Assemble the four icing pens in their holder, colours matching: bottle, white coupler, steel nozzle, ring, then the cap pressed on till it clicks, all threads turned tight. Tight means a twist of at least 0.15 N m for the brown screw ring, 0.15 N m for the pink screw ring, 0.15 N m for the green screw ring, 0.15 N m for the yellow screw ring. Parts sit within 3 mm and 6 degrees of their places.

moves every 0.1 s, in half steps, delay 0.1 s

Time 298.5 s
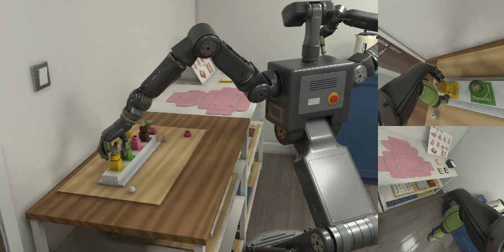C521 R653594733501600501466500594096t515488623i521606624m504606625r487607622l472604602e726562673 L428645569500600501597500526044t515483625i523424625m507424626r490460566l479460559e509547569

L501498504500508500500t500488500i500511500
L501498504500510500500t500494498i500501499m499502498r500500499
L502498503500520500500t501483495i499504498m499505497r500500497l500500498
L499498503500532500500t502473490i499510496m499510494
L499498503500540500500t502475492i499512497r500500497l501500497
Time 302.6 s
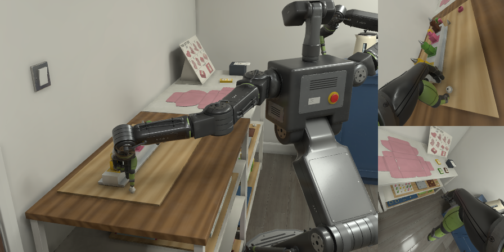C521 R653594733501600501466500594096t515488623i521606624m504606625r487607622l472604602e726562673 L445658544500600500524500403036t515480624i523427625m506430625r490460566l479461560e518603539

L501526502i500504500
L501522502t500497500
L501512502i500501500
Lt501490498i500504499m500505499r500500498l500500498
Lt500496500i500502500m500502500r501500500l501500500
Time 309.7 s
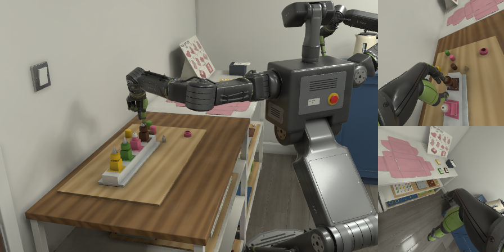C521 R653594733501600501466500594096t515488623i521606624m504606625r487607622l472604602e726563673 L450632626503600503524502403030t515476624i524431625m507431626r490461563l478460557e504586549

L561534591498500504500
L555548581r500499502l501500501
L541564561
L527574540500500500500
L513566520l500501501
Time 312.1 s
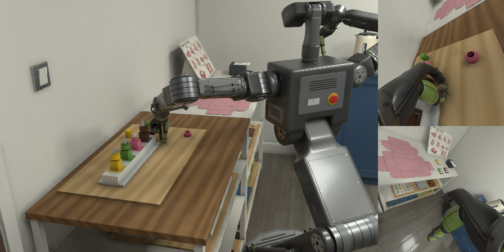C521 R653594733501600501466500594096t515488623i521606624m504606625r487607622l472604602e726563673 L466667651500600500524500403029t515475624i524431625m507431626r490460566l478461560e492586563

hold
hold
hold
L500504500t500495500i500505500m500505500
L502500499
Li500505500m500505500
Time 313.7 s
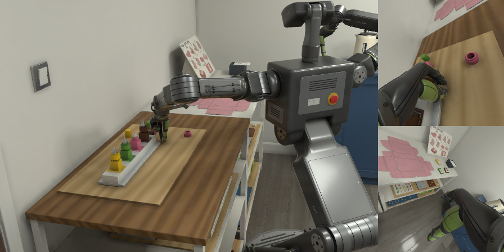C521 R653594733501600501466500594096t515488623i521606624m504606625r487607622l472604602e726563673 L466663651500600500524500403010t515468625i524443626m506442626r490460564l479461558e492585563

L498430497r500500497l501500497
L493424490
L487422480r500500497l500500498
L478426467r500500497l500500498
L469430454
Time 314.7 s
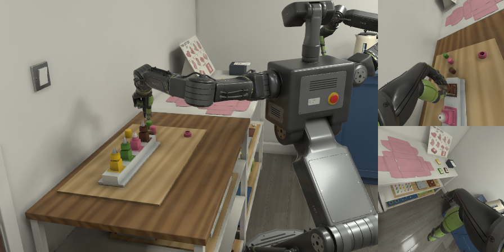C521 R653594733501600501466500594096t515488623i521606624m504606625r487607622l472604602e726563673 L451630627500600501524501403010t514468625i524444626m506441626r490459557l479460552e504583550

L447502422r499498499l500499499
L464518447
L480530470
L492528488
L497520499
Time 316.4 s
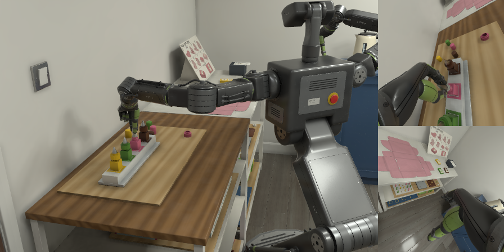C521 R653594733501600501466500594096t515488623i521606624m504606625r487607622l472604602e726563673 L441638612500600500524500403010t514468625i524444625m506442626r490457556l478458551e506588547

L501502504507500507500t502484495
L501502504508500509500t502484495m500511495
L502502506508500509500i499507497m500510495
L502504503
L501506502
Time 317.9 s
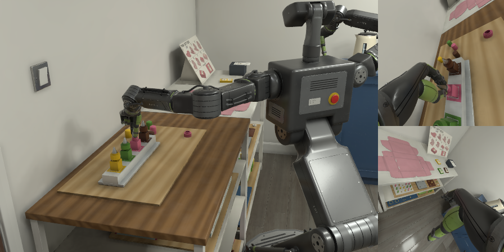C521 R654594733500600501466500594096t515488623i521606624m504606625r487607622l472604602e726562673 L441643613492599508524509403009t514468625i523445625m507443624r490457556l478458551e508592545

L500514500
L500508500
L500502500
L500498500
Li498509497
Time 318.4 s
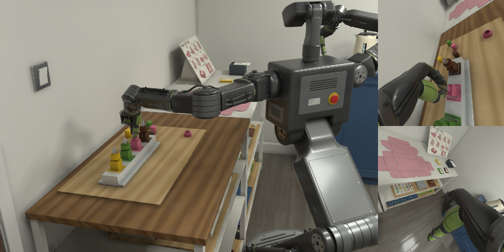C521 R653594733501600501466500594096t515488623i521606624m504606625r487607622l472604602e726562673 L441643613493600507524508403009t514467625i523445625m506443625r490457556l478458551e508592545

L501498502
L501498502
hold
Lt502484495i499507497m500509496
L499498503t501495499i500502499m500503499
L499496503t500501500i500499500m500499500
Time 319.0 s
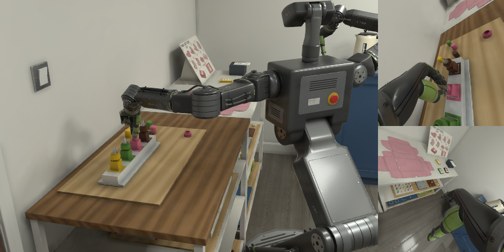C521 R653594733501600501466500594096t515488623i521606624m504606625r487607622l472604602e726563673 L441643612493600507524508403009t515467625i524444625m507442625r490457556l478458551e508592545

Lt500503500i500497500m500497500
L502492503t500504500i500495500m500495500
L502472503t500515499i500481499m500483499r500502504l501502504
L504454507t500515499i499480499m500482499r500501503l500501503
L521448524t500510500i499486500m500487500r500502507l501502506
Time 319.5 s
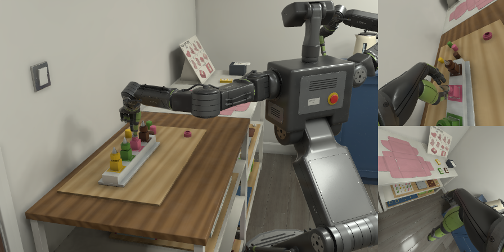C521 R653594733501600501466500594096t515488623i521606624m504606625r487607622l472604602e726563673 L441639613493600507524508403031t515478625i524432625m506431625r490458558l478459552e509591545

L542456544499500498500t500503500m500496500r500500504l500501503
L560478561r500500504l500500502
L571502573498500497500r500500502l500500502
L576520581498500497500r500500502
L580532586496500498500r500500502
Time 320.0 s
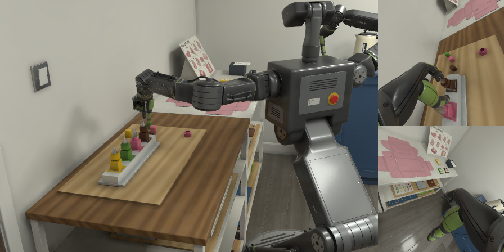C521 R653594733501600501466500594096t515488623i521606624m504606625r487607622l472604602e726562673 L454633627495600505524506403046t515484624i523423625m506423625r490459564l478460557e510585545

L584538588495500496500l501500501
L585540587497500495500r500501501l501500501
L584542586498500494500
L581542585r500501501l500500501
L575542579498498497500
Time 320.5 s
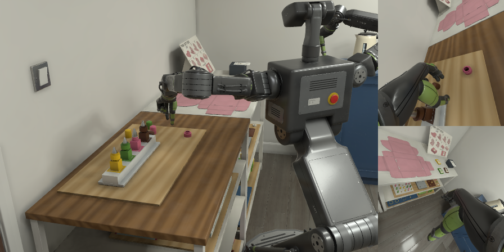C521 R653594733501600501466500594096t515488623i521606624m504606625r487607622l472604602e726562673 L477644649498600502524502403046t515484624i523423625m506423625r490459566l479461559e502579553

L568540572
L552532556499500498500
L540526541
L522518522
L508512509
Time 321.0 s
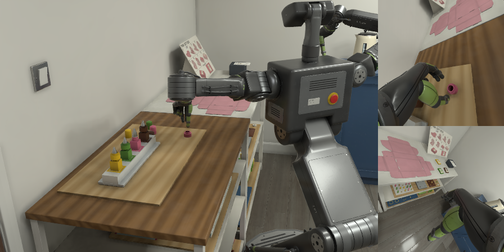C521 R653594733501600501466500594096t515488623i521606624m504606625r487607622l472604602e726563673 L492653665500600500524500403046t515484624i523423625m506423625r490460566l478461559e490585567

L502506503
hold
L500500500
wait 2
L499516498
L499532496
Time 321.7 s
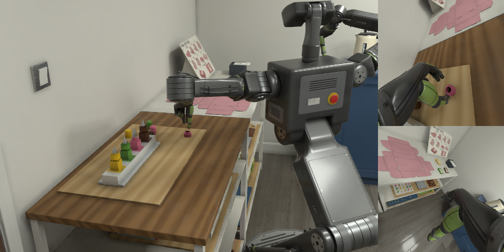C521 R653594733501600501466500594096t515488623i521606624m504606625r487607622l472604602e726563673 L492655665500600501524501403046t515484624i523423625m506423625r490460566l478461559e489586569

L499540496
L500538500
L501534502
L501528502
L500516500
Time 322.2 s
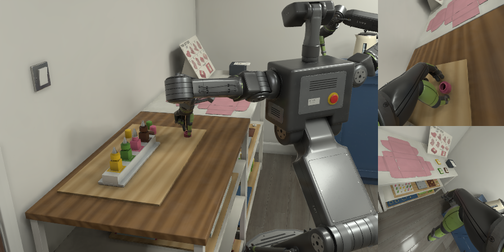C521 R653594733501600501466500594096t515488623i521606624m504606625r487607622l472604602e726563673 L492664665500600500524500403046t515484624i523423625m506423625r490460566l478461559e487588571

hold
hold
hold
Lt500495500i500505500m500505500
L499500503
Lt500495500i500505500
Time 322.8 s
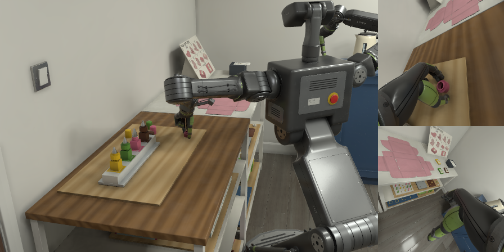C521 R653594733501600501466500594096t515488623i521606624m504606625r487607622l472604602e726563673 L492666665500600500524501403041t515482624i523425625m506425625r490460566l478461559e487588572

Lt500496500i500505500m500504500
Lt500496500i500505500m500504500
Lt500495500i500505500m500504500
Lt500495500i500505500m500504500
Lt500499500i501500500m500504500
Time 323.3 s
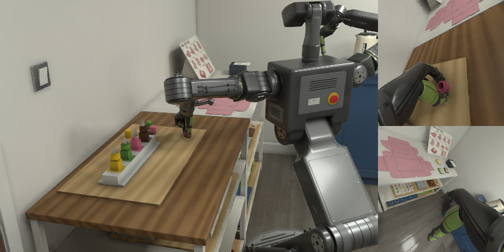C521 R653594733501600501466500594096t515488623i521606624m504606625r487607622l472604602e726563673 L492666665500600500524500403031t515477625i523432626m506431625r490460566l478461559e487589572

Lt500497499i500501500m499500500
Lt501489498i499505499m500503499r500500499l501500499
Lt502481496i499509498m500506498r500500497l501500497
Lt502483496
L495488496499496498500t502483496i499510498m500508498r500500497
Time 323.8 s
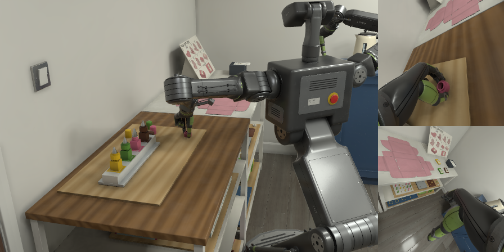C521 R653594733501600501466500594096t515488623i521606624m504606625r487607622l472604602e726563673 L492666665500600500524500403028t515475625i524432626m506432625r490460564l479460558e487589572

L488468489499490498500r500500497l501500498
L474452476500474500500t501484496i498510497l501500498e521482467
L460446459500454500500r500500497l500500498e530480451
L450448447500434500500r500500497l500500498e532480454
L442452443500418500500t502483496m499508497l500500498
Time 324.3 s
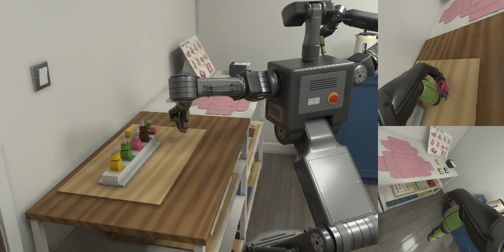C521 R653594733501600501466500594096t515488623i521606624m504606625r487607622l472604602e726562673 L485657658501600500548500412027t515475625i524433626m507433626r490460560l479460554e491585566

L444456446500412500500t502480494i499511497r500499497l500499498
L446458449498412501500t502478494i499512497m499510496l500499498
L448462451497412499500t502477493m500510496
L450466454499410498500r500499499l500499499
L453466455500410500500
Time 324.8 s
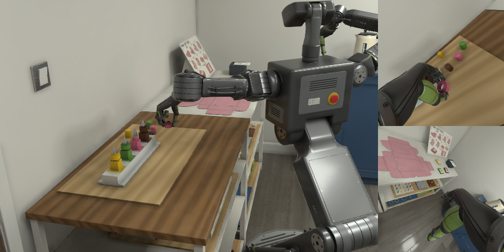C521 R653594733501600501466500594096t515488623i521606624m504606625r487607622l472604602e726562673 L471645643500600501597500475027t515475624i524433626m506433625r490459557l478459552e494583561

L453466455498412501500
L451466453497412499500i498513496r499499499
L451464453499412498500
L457466457499420498500
L464472464497436499500
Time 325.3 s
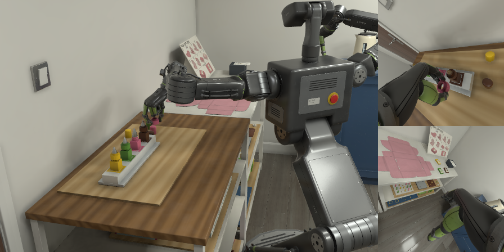C521 R653594733501600501466500594096t515488623i521606624m504606625r487607622l472604602e726562673 L458636630500600501584499554027t515475624i524433625m506433625r490458556l478459551e490586567

L467476469497446499500e490492521
L466476467499448498500e497468517
L458472456499440498500e501450516
L450470447500432500500e503444519
L453478452498442501500e502456521
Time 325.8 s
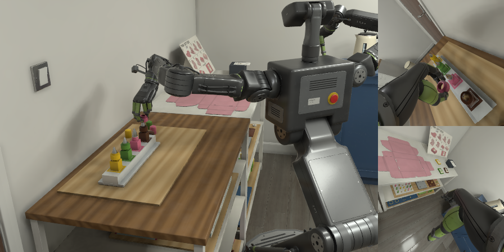C521 R653594733501600501466500594096t515488623i521606624m504606625r487607622l472604602e726562673 L447629619501600500543499590027t515475624i524433625m506433625r490458556l478459551e488581572

L462492461498458501500e501472516
L477504477500476500500e499486510
L493512493500488500500e498494508
L501512502e500492507
L501510502e502490503
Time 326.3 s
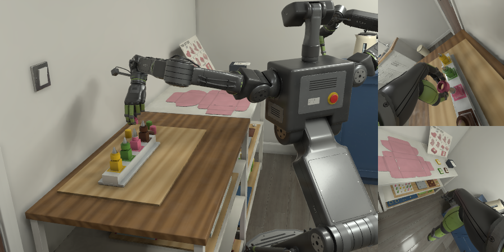C521 R653594733501600501466500594096t515488623i521606624m504606625r487607622l472604602e726562673 L440629612500600500515500599027t515475624i524433625m506433625r490458556l478459551e488574576

L503506501e502488503
L503504501500500500500e502488503
L501502502e503486505
L501502502e503488505
Le501494504
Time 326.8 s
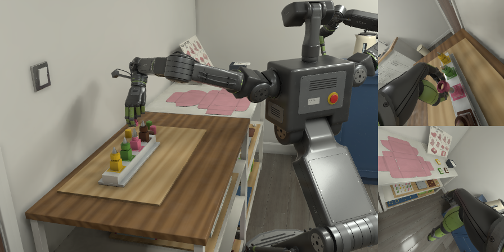C521 R653594733501600501466500594096t515488623i521606624m504606625r487607622l472604602e726562673 L440631612500600500515500599027t515475624i524433625m506433625r490458556l478459551e488571577

hold
hold
hold
L501506502497500499500
L501516502e495498513
L501520502497500499500e498492511
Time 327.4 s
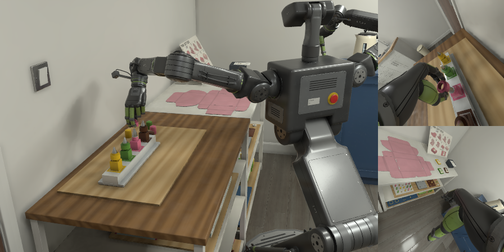C521 R653594733501600501466500594096t515488623i521606624m504606625r487607622l472604602e726562673 L440632612500600499515501599027t515475624i524433625m506433625r490458556l478459551e488571578

L501520502e499490510
L501524502e501490512
L503524501e501490512
L502522499e498496508
L500520500e496504505
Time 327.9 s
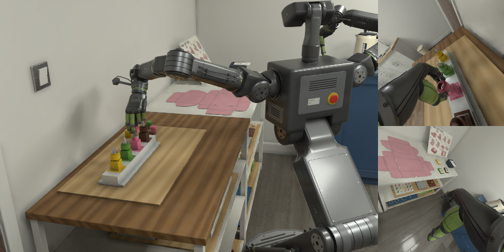C521 R653594733501600500466500594096t515488623i521606624m504606625r487607622l472604602e726563673 L440638613501600498515502599027t515475624i524433625m506433625r490458556l478459551e488568581

L501518502
L501510502
L501504502
L501502502
hold
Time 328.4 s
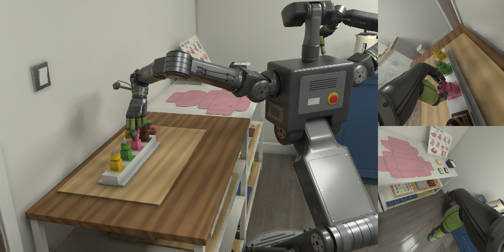C521 R653594733501600501466500594096t515488623i521606624m504606625r487607622l472604602e726562673 L440643613501600498515502599027t515475624i524433625m506433625r490458556l478459551e487570582

hold
L503500501500506500500
L503500501500518500500
L500500500500538500500
L500500500501560502500
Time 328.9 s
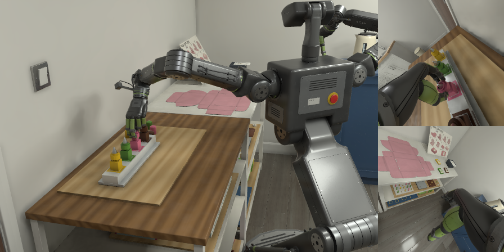C521 R653594733501600501466500594096t515488623i521606624m504606625r487607622l472604602e726562673 L440643613500600498524502597027t515475624i524433625m506433625r490458556l478459551e488569581

L501498502501584502500
L501500502500602500500
L501500502500612500500
L503500501501616502500
L503500501501614502500
